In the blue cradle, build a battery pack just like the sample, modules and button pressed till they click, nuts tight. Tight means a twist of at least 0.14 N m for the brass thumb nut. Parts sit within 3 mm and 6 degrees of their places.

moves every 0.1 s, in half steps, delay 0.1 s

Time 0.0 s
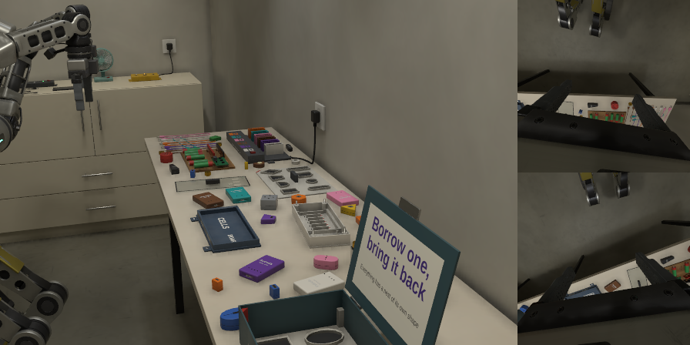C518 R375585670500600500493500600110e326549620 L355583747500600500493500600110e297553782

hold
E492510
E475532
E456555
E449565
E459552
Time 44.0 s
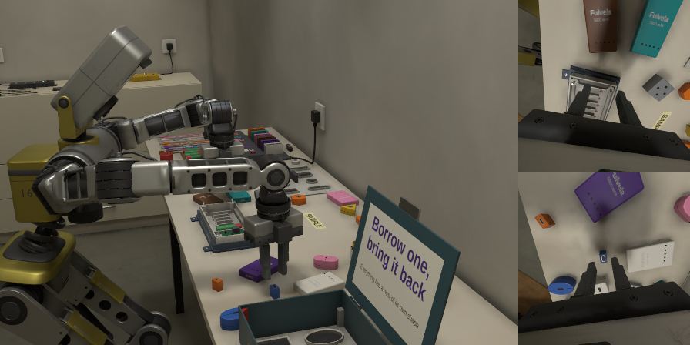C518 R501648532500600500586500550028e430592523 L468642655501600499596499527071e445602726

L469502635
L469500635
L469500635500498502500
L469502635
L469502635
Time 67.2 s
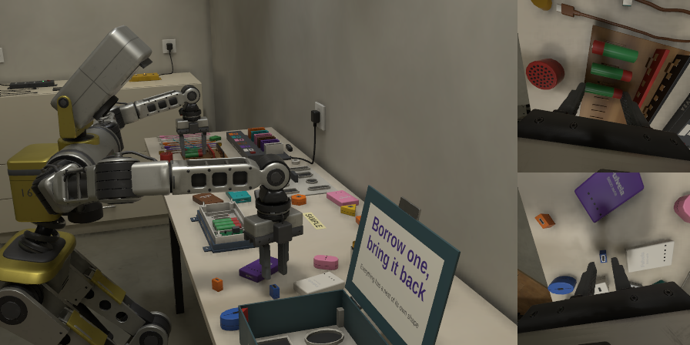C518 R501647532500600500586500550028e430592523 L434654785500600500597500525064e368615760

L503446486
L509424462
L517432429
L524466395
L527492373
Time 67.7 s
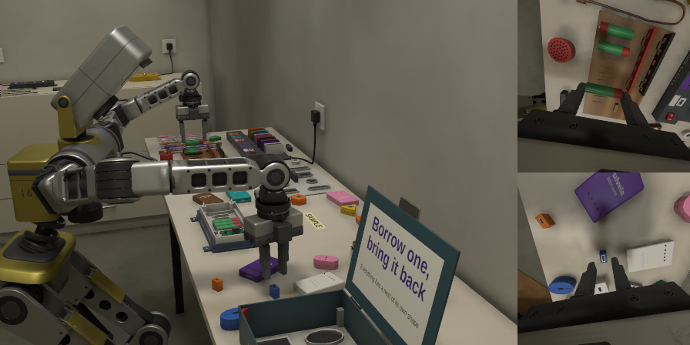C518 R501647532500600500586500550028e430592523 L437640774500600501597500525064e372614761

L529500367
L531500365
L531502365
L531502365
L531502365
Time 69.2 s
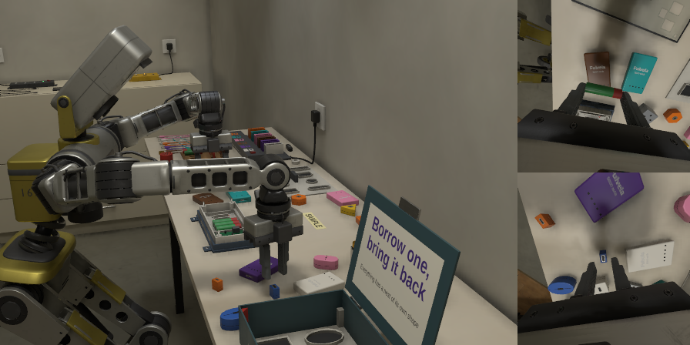C518 R501647532500600500586500550028e430592523 L461639665500600501597500526064e438600735

L531502365
L531502365e547484376
L528512383
L521532415
L514538451
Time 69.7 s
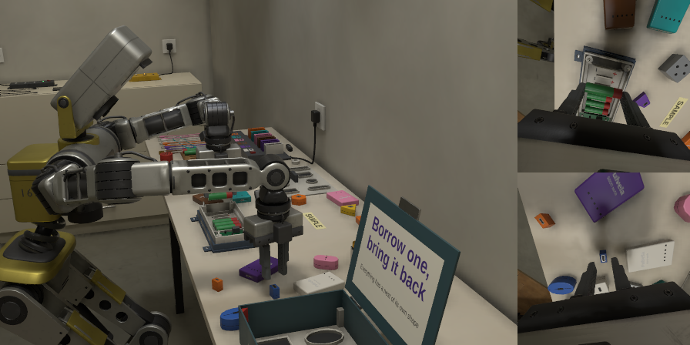C518 R501648531500600500586500550028e430592523 L469642630500600501597500526064e454598700

L507528480
L502516496
hold
hold
hold
L500512500
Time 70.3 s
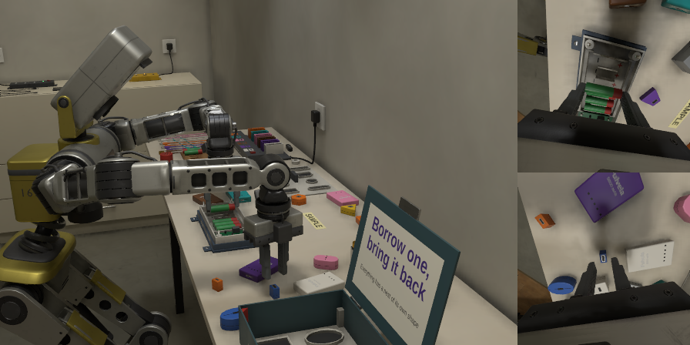C518 R501647532500600500586500550028e430592523 L470646628500600500597500526064e455600698

L500526500
L500532500
L500530500
L500520500
L500512500
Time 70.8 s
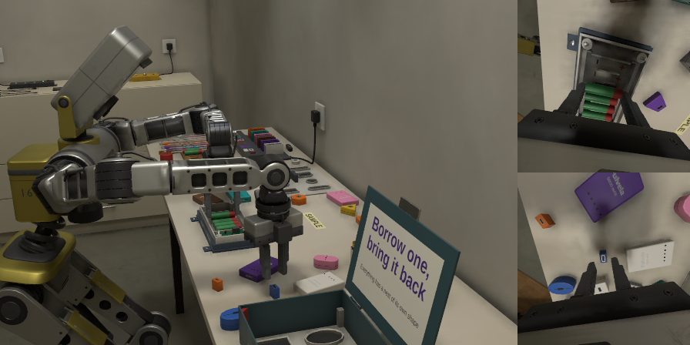C518 R501647532500600500586500550028e430592523 L470652628500600500597500526064e455603698

hold
hold
L500502500500500500510
L500502500500500500506
L500500500
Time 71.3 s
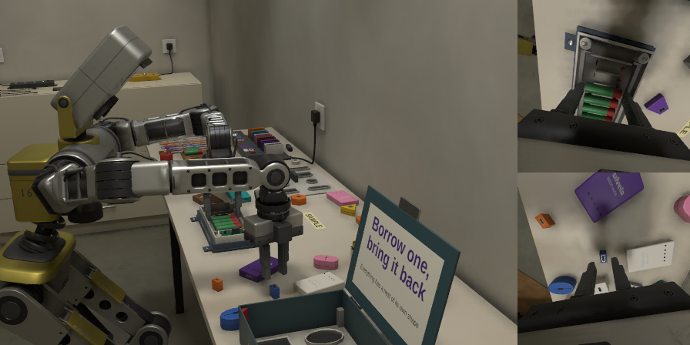C518 R501647532500600500586500550028e430592523 L470654628500600500597500526073e455604698

L500484500
L498462504
L495436524e491464520
L490426552e484460545
L481448589e475478579
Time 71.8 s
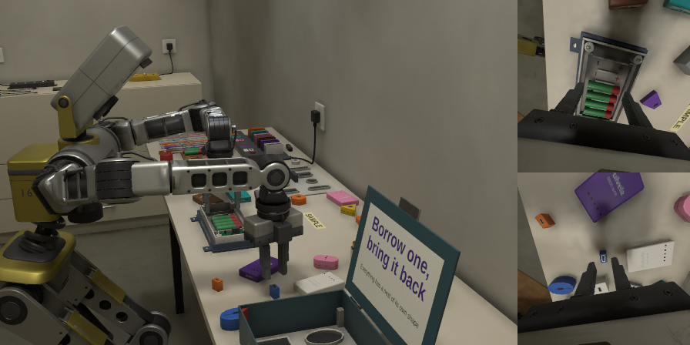C518 R501648532500600500586500550028e430592523 L469646630500600500597500526070e454600700

L474482617e464502607
L473498629e451512620
L471502631500502502508e438514616
L471500631
L471500631
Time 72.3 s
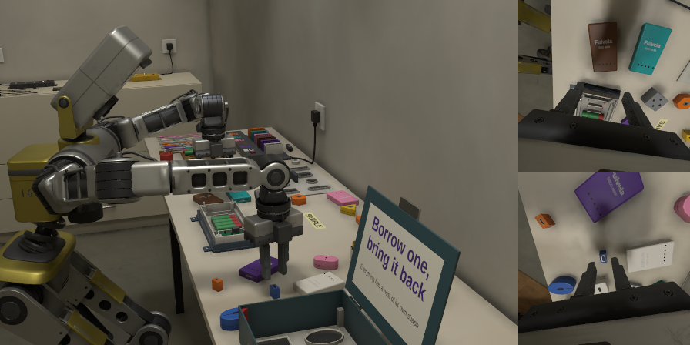C518 R501647532500600500586500550028e430592523 L463639660500600499597500525077e443599728

L471502629
L471502629502500500500
L471502631
L473500631
L473500631
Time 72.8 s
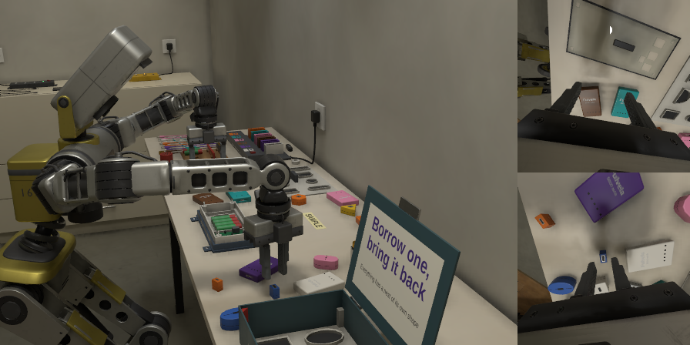C518 R501648532500600500586500550028e430592523 L455639695501600500597500525078e417606753

L473500631
L471502631
L471502631
L473500631
L473500631
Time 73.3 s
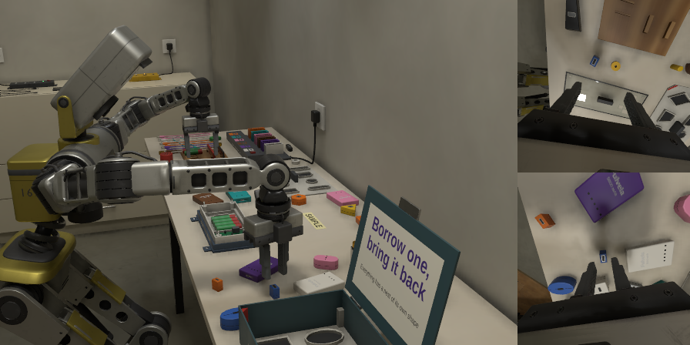C518 R501647532500600500586500550028e430592523 L447639731500600499597500525078e388611761

L473500631e448512500
L473500631e462512499
L473500631502502500500e472508497
L473500631e484502499
L473502631
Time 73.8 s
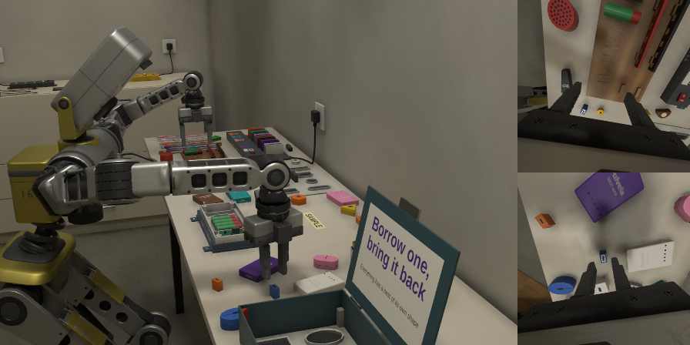C518 R501647532500600500586500550028e430592523 L440639766500600499597500524078e374614761

L475508625
L483532591
L492550554
L497542526
L500524508
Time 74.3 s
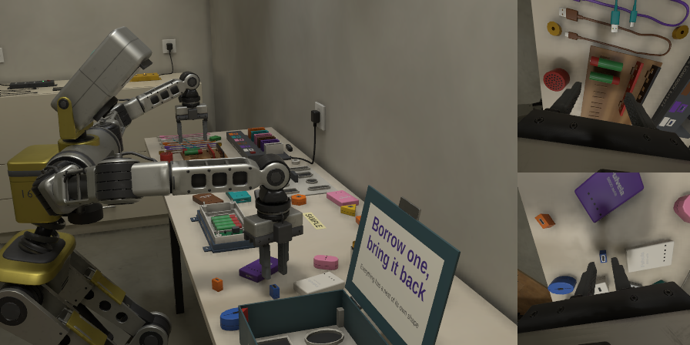C518 R501647532500600500586500550028e430592523 L434645793500600500597500524078e373613761

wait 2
L500500500500500500500
hold
L500502500
L500512500
L500520498500498500500
